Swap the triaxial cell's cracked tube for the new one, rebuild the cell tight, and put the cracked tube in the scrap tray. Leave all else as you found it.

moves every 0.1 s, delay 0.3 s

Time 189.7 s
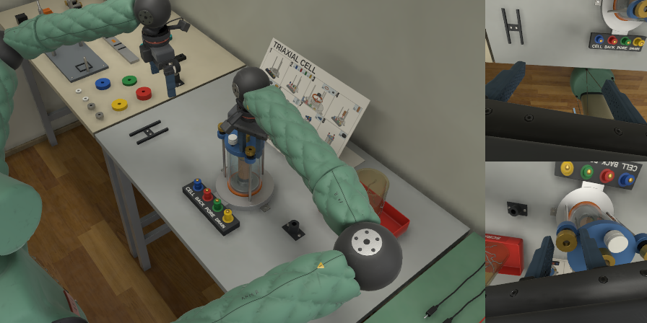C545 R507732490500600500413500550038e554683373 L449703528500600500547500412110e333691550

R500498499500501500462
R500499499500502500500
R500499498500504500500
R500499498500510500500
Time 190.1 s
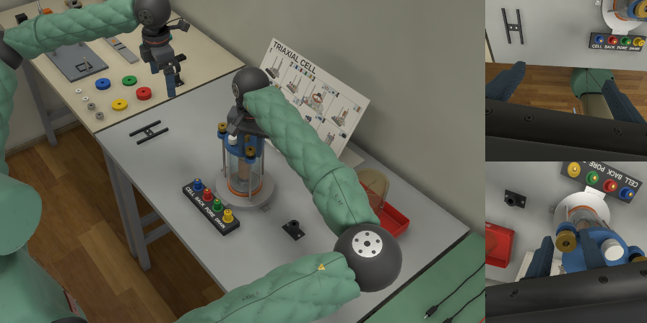C545 R507731490500600500405500532038e555683373 L449703528500600500547500412110e333691550

R500498498500519500500
R500498498500535500500e497494503
R500498498500547500500
R500498498500553500500
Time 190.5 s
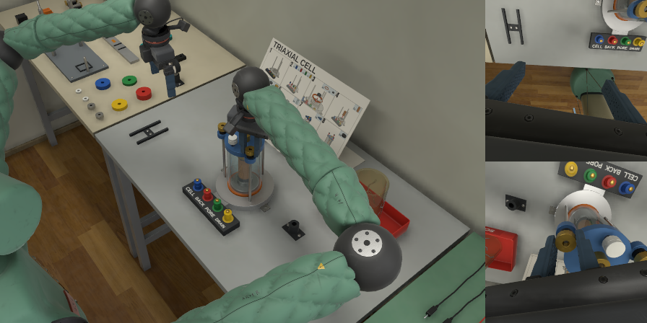C545 R507732490500600500410500543027e554683373 L449703528500600500547500412110e333691550

R500498498500555499500e496490503
R500498498500554499500
R499498499500553499500e494487504
R499498499500554500500
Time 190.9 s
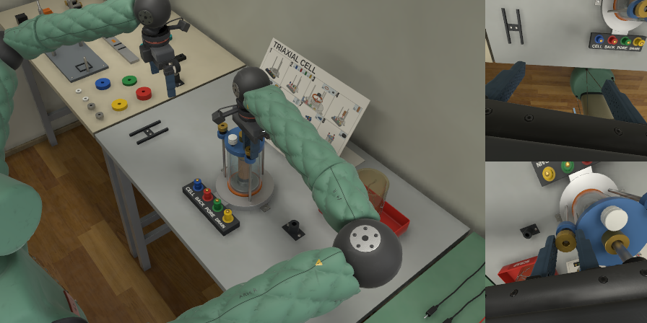C545 R507732490500600500459500591027e554679373 L449703528500600500547500412110e333691550

R500498499500554500500e494487504
R500498499500554500500
R500498499500555499500
R500498499500554499500e492486505
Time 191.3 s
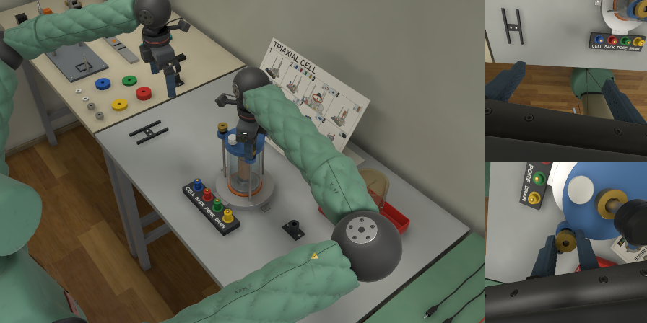C545 R507732490500600500528500596027e552673372 L449703528500600500547500412110e333691550

R500498499500555500500
R500498499500554500500e491485505
R500498499500554500500
R500498499500554499500
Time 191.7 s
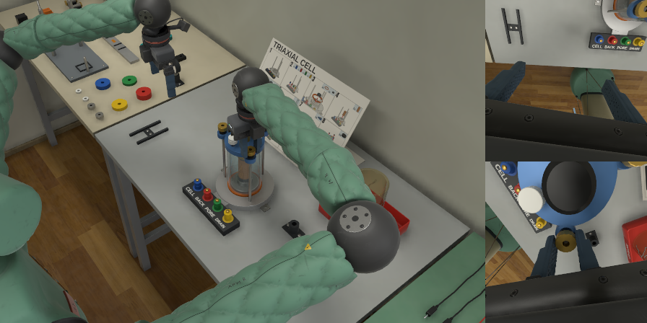C545 R507732490500600500593500537027e549665371 L449703528500600500547500412110e333691550

R500499499500555499500e489484506
R500499499500553499500
R500499499500554499500e487482507
R501499499500555499500
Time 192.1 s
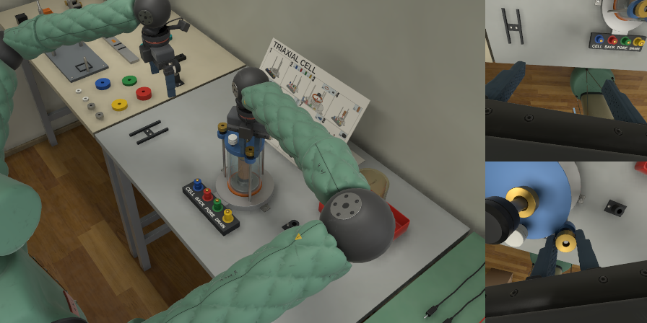C545 R507732490500600500594500466027e546657371 L449703528500600500547500412110e333691550

R501499499500555499500
R501499499500554499500e483480509
R501499499500555499500
R501499499500554499500
